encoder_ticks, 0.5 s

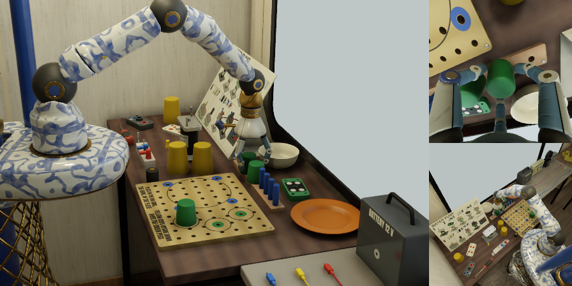R joints -15 54 10 83 -11 44 -26, 562 196 45, -1 0 -100, 57 82 -1, 56, tips 0 -36 147, 32 18 147, -31 18 147. Torso joints 539. Base. Camera 520 -1471 799, -3 92 -38, 100 4 0
1876,2667,2157,2993,1919,2549,1749,56,0,-36,147,32,18,147,-31,18,147,539,0,0,2048

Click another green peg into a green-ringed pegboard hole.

1876,2667,2157,2992,1919,2549,1749,31,0,-27,146,23,14,146,-22,12,146,539,0,0,2048
